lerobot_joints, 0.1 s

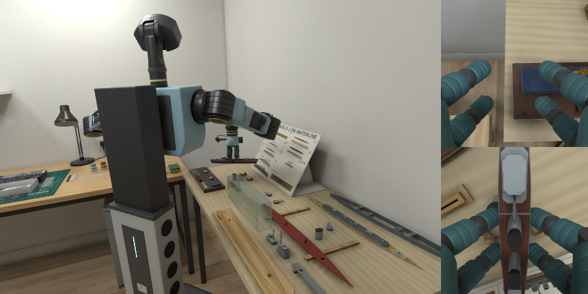R joints 63 22 -75 86 65 -92 40, 487 -62 106, 1 0 -100, 94 35 0, 18, tips 19 -17 130, 19 18 130, -19 17 130, -19 -18 130. L joints -1 71 -19 121 73 -34 77, 480 221 151, 56 -53 -64, -68 -73 1, 39, tips 19 28 131, 19 -28 131, -19 -28 131, -19 28 131. Torso joints 731. Base. Camera -670 -658 537, 83 48 -27, 49 -87 -6
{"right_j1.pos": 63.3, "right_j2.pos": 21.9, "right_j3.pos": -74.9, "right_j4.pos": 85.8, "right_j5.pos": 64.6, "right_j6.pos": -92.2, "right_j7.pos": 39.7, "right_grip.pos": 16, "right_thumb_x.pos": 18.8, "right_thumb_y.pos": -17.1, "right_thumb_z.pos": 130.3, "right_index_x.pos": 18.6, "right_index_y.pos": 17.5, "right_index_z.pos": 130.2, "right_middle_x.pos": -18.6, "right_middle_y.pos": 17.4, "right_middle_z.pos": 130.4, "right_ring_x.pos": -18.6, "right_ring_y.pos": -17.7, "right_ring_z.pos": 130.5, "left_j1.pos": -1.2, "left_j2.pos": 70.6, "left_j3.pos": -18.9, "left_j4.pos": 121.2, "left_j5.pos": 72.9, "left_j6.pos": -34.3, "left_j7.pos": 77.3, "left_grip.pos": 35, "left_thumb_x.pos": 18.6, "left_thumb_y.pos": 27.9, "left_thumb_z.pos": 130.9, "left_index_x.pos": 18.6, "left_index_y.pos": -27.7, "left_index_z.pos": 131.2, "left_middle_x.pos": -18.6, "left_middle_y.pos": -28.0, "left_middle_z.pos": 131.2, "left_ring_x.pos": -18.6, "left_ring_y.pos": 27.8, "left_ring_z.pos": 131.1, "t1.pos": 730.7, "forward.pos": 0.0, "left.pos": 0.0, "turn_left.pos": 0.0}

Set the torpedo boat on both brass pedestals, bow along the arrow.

{"right_j1.pos": 66.1, "right_j2.pos": 19.4, "right_j3.pos": -78.5, "right_j4.pos": 89.1, "right_j5.pos": 67.1, "right_j6.pos": -92.4, "right_j7.pos": 10.5, "right_grip.pos": 3, "right_thumb_x.pos": 18.8, "right_thumb_y.pos": -6.0, "right_thumb_z.pos": 126.5, "right_index_x.pos": 18.6, "right_index_y.pos": 0.1, "right_index_z.pos": 123.4, "right_middle_x.pos": -18.6, "right_middle_y.pos": -0.2, "right_middle_z.pos": 123.6, "right_ring_x.pos": -18.6, "right_ring_y.pos": -0.2, "right_ring_z.pos": 123.7, "left_j1.pos": -1.2, "left_j2.pos": 70.7, "left_j3.pos": -18.9, "left_j4.pos": 121.3, "left_j5.pos": 72.9, "left_j6.pos": -34.3, "left_j7.pos": 77.4, "left_grip.pos": 35, "left_thumb_x.pos": 18.6, "left_thumb_y.pos": 28.0, "left_thumb_z.pos": 130.9, "left_index_x.pos": 18.6, "left_index_y.pos": -27.8, "left_index_z.pos": 131.2, "left_middle_x.pos": -18.6, "left_middle_y.pos": -27.7, "left_middle_z.pos": 131.1, "left_ring_x.pos": -18.6, "left_ring_y.pos": 27.9, "left_ring_z.pos": 131.0, "t1.pos": 730.5, "forward.pos": 0.0, "left.pos": 0.0, "turn_left.pos": 0.0}
